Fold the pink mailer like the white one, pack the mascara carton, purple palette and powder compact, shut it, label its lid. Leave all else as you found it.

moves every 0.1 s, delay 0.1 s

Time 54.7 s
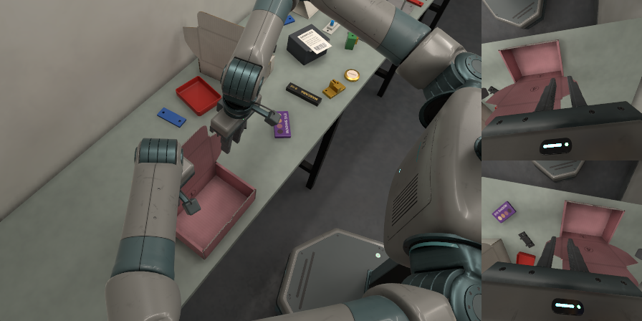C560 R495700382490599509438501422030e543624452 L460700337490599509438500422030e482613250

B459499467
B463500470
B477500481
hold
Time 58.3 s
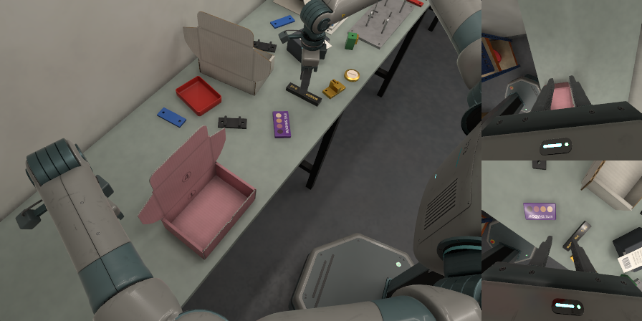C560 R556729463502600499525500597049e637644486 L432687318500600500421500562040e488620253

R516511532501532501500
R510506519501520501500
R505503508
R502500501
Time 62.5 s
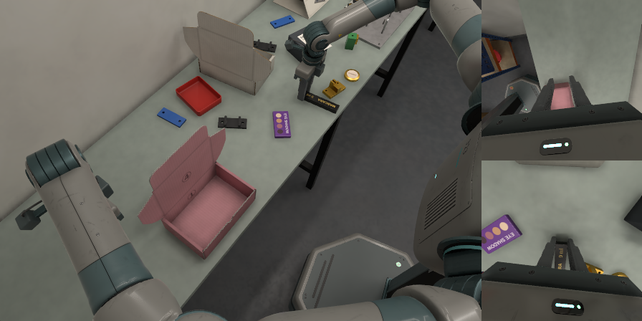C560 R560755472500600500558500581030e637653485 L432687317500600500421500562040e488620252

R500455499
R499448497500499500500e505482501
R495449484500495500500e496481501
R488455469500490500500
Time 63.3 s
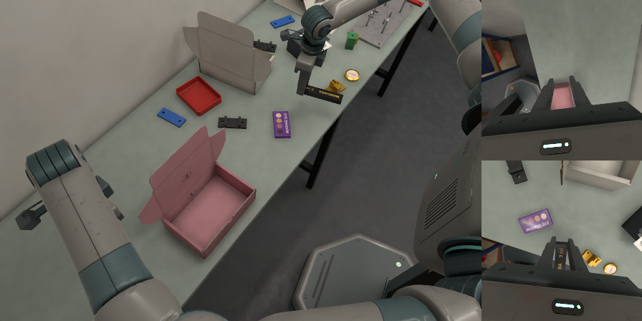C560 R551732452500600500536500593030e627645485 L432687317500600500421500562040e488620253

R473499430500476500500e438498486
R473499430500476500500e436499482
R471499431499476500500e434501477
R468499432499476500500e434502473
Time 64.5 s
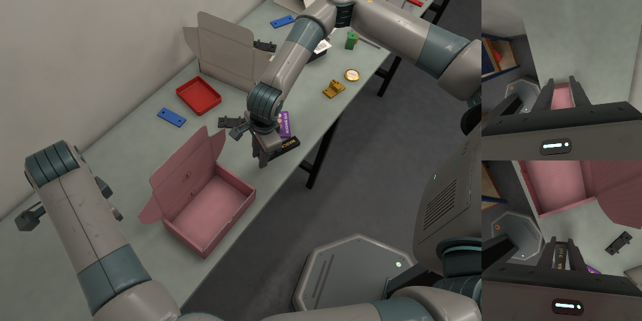C560 R511732383501600500450500586030e561645449 L432686317500600500421500562040e488620252

R456499443500476501500e459506443
R457499446500477501500e463505442
R462498452499480501500
R469498462499483501500
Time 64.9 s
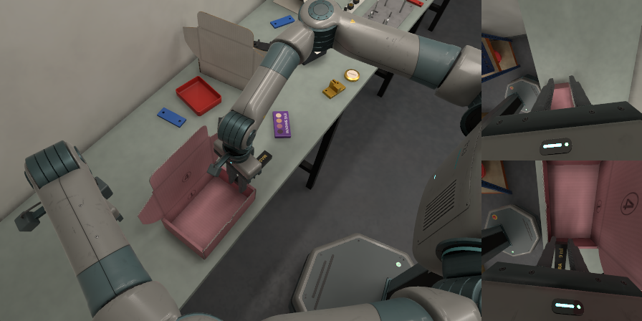C560 R496732363501600500427500568030e547647429 L432687317500600500421500562040e489620252

R482498477500490501500
R493499490
R499499499500499501500
hold
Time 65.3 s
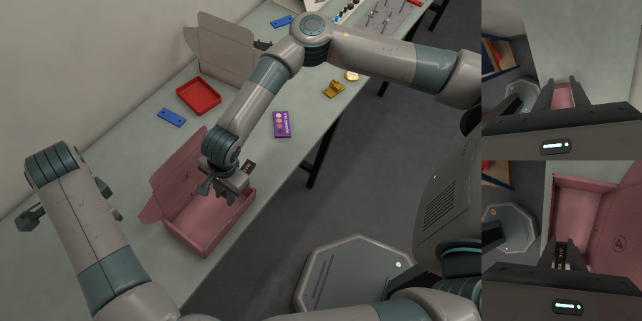C560 R491732357500600501421500561030e544647422 L432687317500600500421500562040e489620252

hold
R495500491
R487501482
R480502472
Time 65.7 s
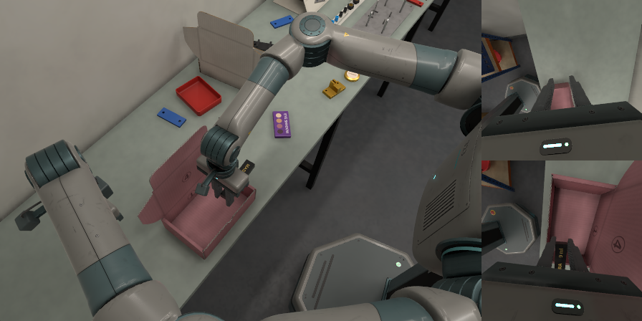C560 R489732355500600500421500561030e542648419 L432687317500600500421500562040e489620252

R476505469
R480516473
R486528481
R494540491
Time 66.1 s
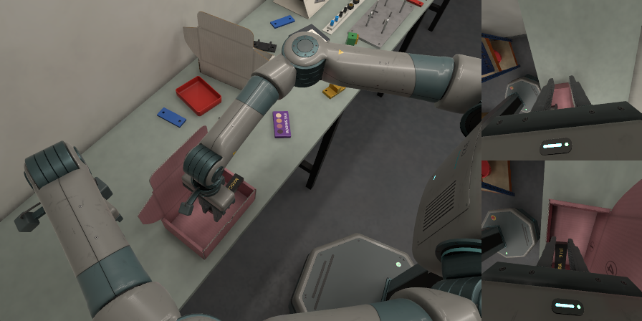C560 R481737345501600500421500562030e538652406 L432687317500600500421500562040e489620252

R498545497
R500539500
R501530500
R501519500
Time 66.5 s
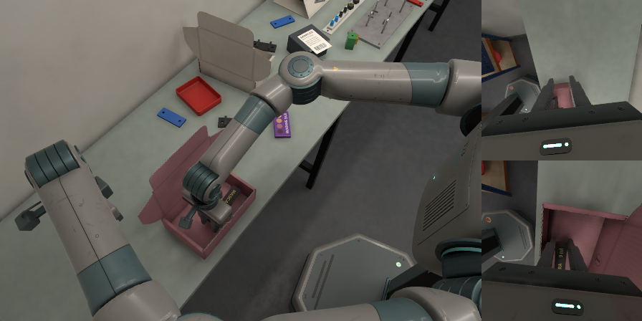C560 R480752344500600500421500561030e538661402 L432687317500600500421500562040e489620253

R502513500
hold
R501502501500500501508
R501500501
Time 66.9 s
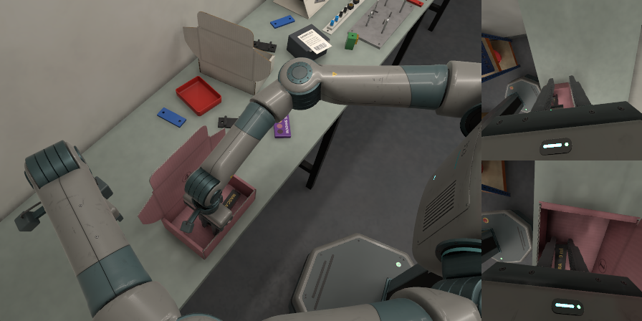C560 R480755344500600500421500561035e539664402 L432687317500600500421500562040e489620252

R501500501500500500500
R502499500
hold
hold
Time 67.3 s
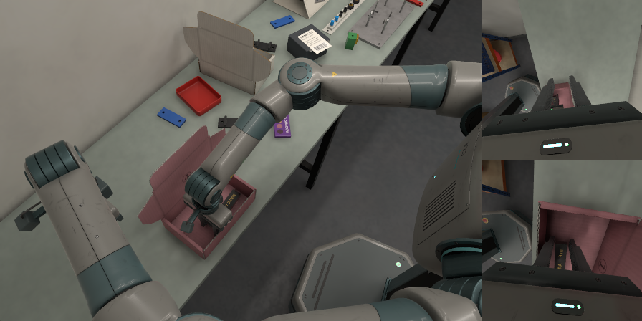C560 R480755344500600500421500562038e539664402 L432687317500600500421500562040e489620252

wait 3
R501499502
R502499502
R502499502
hold
hold
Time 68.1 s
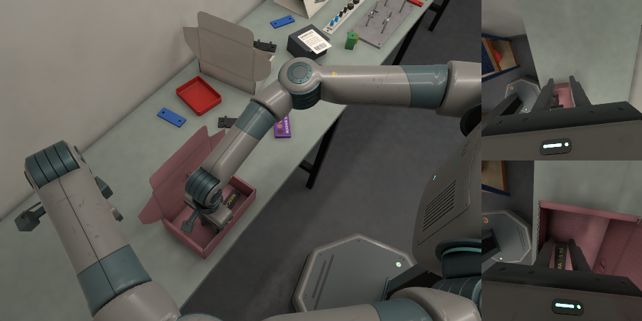C560 R480755345500600500421500562038e539664402 L432687317500600500421500562040e489620252

hold
R501485501
R501470501
R501454501
R504448502500499500506
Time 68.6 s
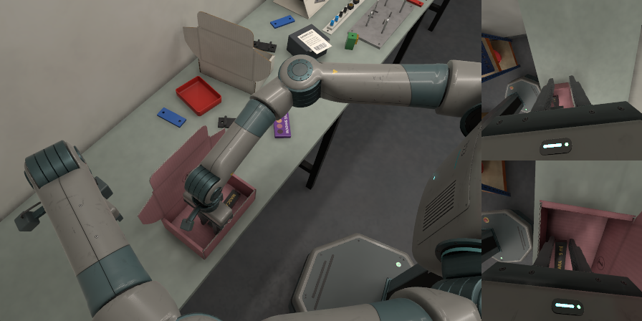C560 R480749345500600500421500562038e538659404 L432687317500600500421500562040e489620252

R511449510500492500500
R520455523501483500513
R533471540502471501500
R543487554503462501511
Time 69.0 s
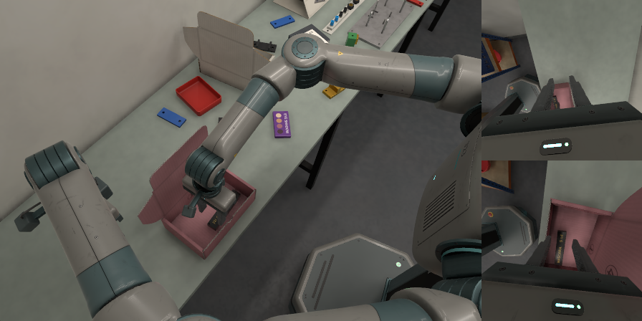C560 R484733349499600501414499551055e541648415 L432687317500600500421500562040e489620252

R549498562503456501500
R551501564503455501511
R551501563504454501500e539492564
R551501562504454501511e544490562
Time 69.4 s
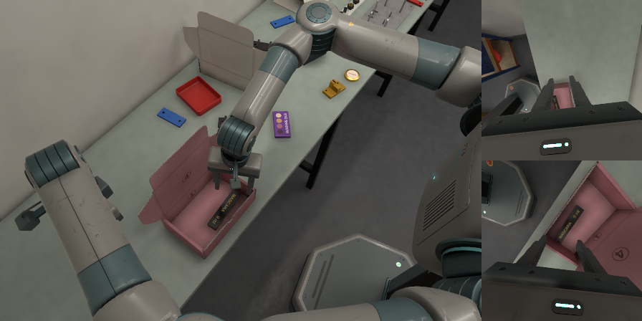C560 R500731370495600503400495501077e553644439 L432687317500600500421500562040e489620252

R551502563504454500500e548491559
R550503564504454500511e553493557
R547501566504454500500e559492556
R544502568504454501511
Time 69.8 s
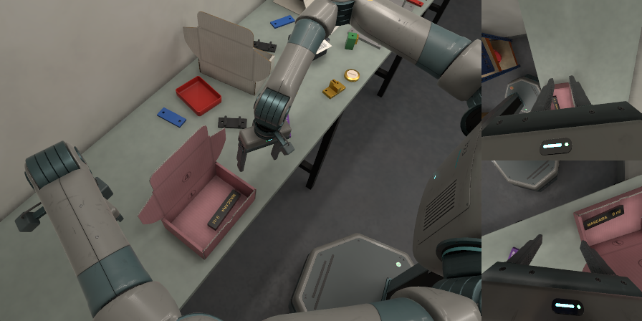C560 R518732392491600504415495447099e572641460 L432687317500600500421500562040e489620252

R541501569503455501500
R537502571504455501510
R531501571504456501500
R525501570504458501506
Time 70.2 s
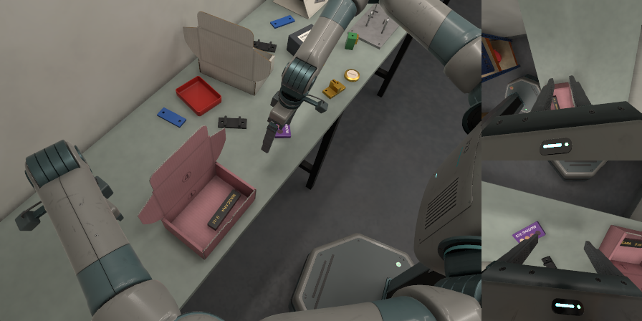C560 R532732417487599502457496410120e599640477 L432687317500600500421500562040e488620252

R520501562503464500500
R516500552503471500500e543497513
R510499532502482500500
hold
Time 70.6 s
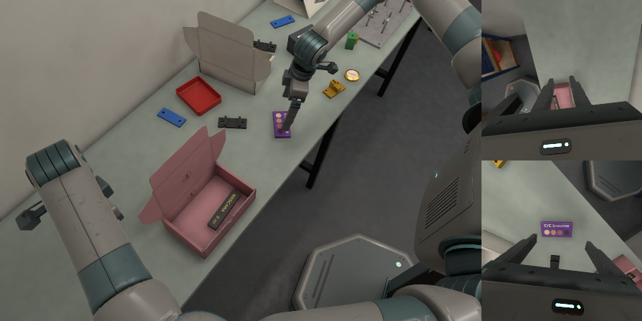C560 R539733438486599500498499400126e617639483 L432687317500600500421500562040e488620252

hold
hold
hold
hold
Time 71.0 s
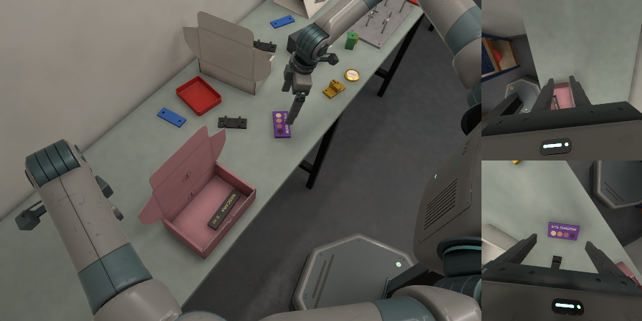C560 R539733440486599500502500400126e618639483 L432686317500600500421500562040e488620252

hold
R500500499
R500500498
hold
hold
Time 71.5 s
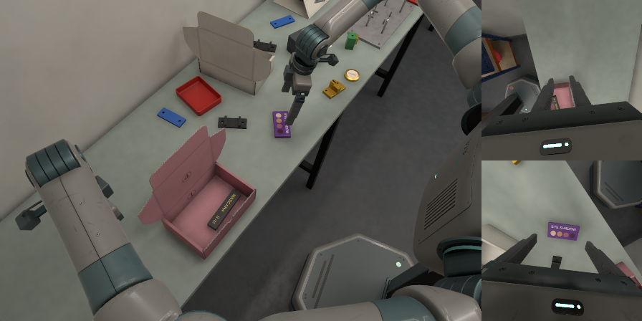C560 R539733440486599500501500400126e617639483 L432687317500600500421500562040e488620252

hold
R498511497
R494524496500499500500
R494539496
R497545498
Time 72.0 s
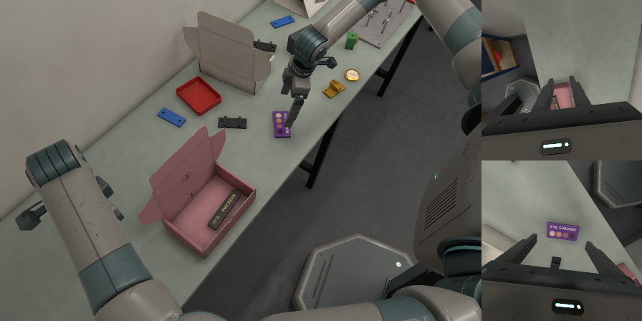C560 R538738439486599500502500400126e614642482 L432686317500600500421500562040e488620252

R500542499500500501500
R501534500500500501497e491517497
R501523499
R500516499
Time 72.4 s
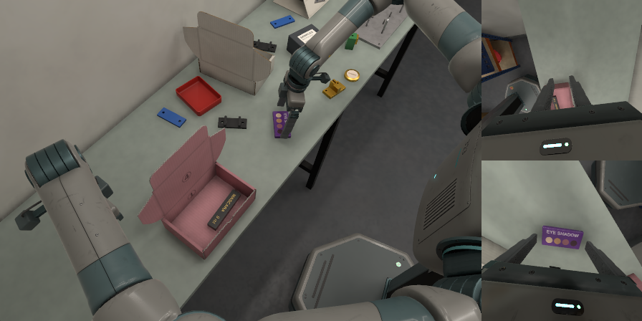C560 R537753439486599499502500400123e611649481 L432686317500600500421500562040e488620252

hold
R501503499
hold
R501499499500500500497
